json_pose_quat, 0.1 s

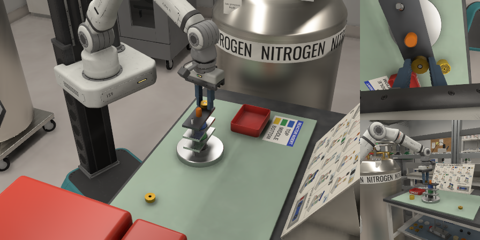R 668 14 167, -1 0 -100, -98 -21 1, 29. Base. Camera 1519 -741 900, -65 50 -57, 64 77 -5
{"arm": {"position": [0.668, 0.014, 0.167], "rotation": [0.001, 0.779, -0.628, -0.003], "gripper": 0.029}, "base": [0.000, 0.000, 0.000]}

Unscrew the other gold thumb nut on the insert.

{"arm": {"position": [0.668, 0.014, 0.169], "rotation": [0.000, 0.907, -0.422, -0.003], "gripper": 0.016}, "base": [0.000, 0.000, -0.001]}
